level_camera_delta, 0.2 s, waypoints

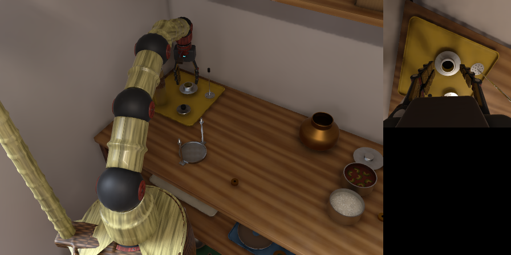R -91 1073 1359, 0 100 0, 98 0 -18, 72. Base. Camera 1141, -5 72 70, 100 7 0

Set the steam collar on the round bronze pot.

R502518498500500500500 B500500500
